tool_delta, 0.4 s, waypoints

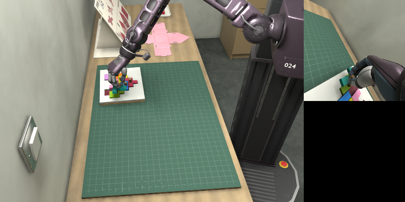R -131 703 882, 0 100 0, -84 0 -54, 5, tips 13 30 105, 20 48 105, 5 48 106, -8 35 52, -18 33 47. Base. Camera 788, 0 67 74, 100 1 0

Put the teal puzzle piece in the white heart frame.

R450515512499500490495t500506498i500498499m500496498r500500500l500500501 B500500500
